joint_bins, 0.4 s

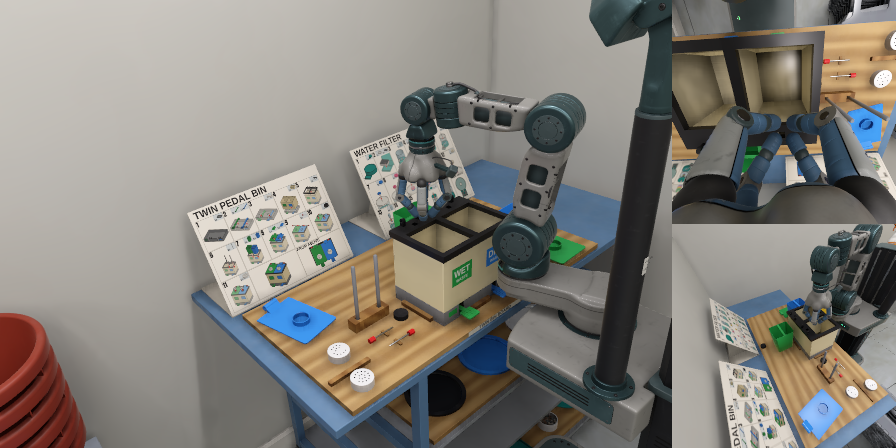R joints -18 1 -17 113 1 84 -25, 453 125 271, 0 0 -100, 75 67 0, 17, tips 0 -19 156, 18 0 155, 0 17 155, -17 0 155. Torso joints 574. Base. Camera -431 1003 926, 72 -50 -48, -61 -79 -10

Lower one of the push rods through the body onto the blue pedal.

98 123 167 99 133 118 171 7 128 135 125 117 128 123 128 117 123 139 128 122 128 128 128 128
